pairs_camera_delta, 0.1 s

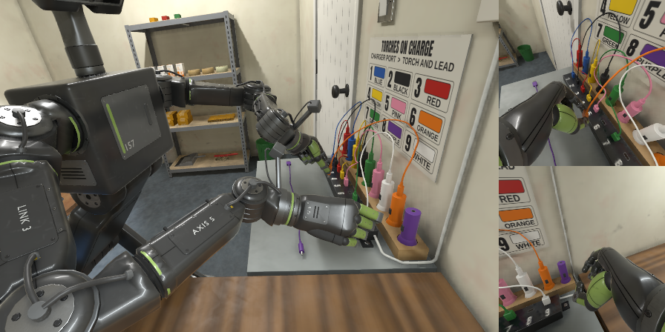R 214 102 478, 75 31 58, 62 -4 -78, 10, tips 18 29 106, 18 65 108, 7 44 74, -10 40 66, -21 39 59. L 222 1 704, 65 75 13, -27 39 -88, 4, tips 12 -33 125, 15 -60 126, 7 -44 64, -10 -42 57, -22 -41 51. Base. Camera 1241, -11 -89 -44

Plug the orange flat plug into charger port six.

R: position x=-14 y=+12 z=-4 rotation rx=-6.6 ry=-5.9 rz=+1.2 grip=-1 thumb thumb_x=+0 thumb_y=+0 thumb_z=+0 index index_x=+0 index_y=+0 index_z=+0 middle middle_x=+0 middle_y=+0 middle_z=+0 ring ring_x=+0 ring_y=+0 ring_z=+0 little little_x=+0 little_y=+0 little_z=+0 | L: position x=+9 y=+11 z=-12 rotation rx=-2.4 ry=-2.8 rz=-3.9 grip=-4 thumb thumb_x=+2 thumb_y=-10 thumb_z=-3 index index_x=+2 index_y=+10 index_z=-3 middle middle_x=+0 middle_y=+0 middle_z=+0 ring ring_x=+0 ring_y=+0 ring_z=+0 little little_x=+0 little_y=+0 little_z=+0 | base forward=+0 left=+0 turn_left=+0.0
